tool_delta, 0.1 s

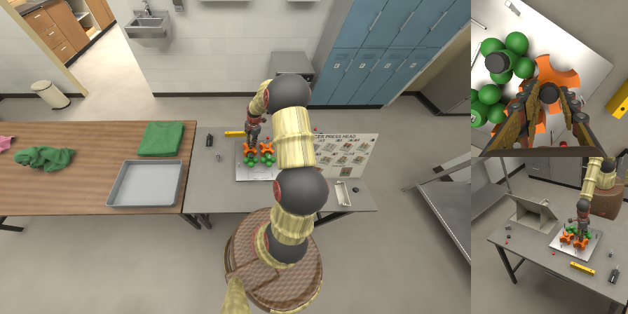R 100 815 638, 0 100 0, -59 0 81, 29. Base. Camera 1739, 0 84 55, 100 0 0

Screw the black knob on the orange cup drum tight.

R500499500500500561491 B500500500
